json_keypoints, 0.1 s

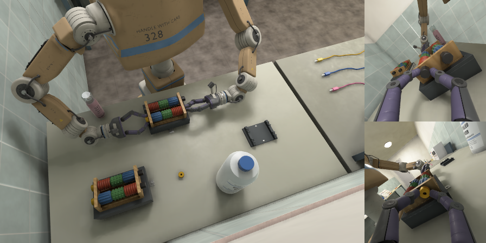R 272 -243 72, 26 97 0, 77 -21 -60, 18, tips 0 -19 146, 0 16 146. L 324 -52 74, -26 -97 0, -77 21 -60, 17, tips 0 17 146, 0 -17 146. Base. Camera 704 -331 882, -37 24 -90, 55 84 0
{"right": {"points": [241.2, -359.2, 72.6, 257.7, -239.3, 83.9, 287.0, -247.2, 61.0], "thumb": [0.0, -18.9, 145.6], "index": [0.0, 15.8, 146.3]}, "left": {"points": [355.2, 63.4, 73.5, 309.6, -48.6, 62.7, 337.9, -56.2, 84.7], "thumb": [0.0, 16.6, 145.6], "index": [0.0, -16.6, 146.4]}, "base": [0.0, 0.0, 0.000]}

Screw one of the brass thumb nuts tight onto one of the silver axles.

{"right": {"points": [241.5, -358.9, 72.7, 264.5, -240.9, 81.9, 280.6, -245.2, 64.0], "thumb": [0.0, -19.9, 145.6], "index": [0.0, 14.8, 146.3]}, "left": {"points": [354.7, 63.9, 72.9, 315.7, -49.9, 64.8, 330.7, -53.9, 81.7], "thumb": [0.0, 15.6, 145.6], "index": [0.0, -17.6, 146.4]}, "base": [0.0, -0.1, 0.000]}
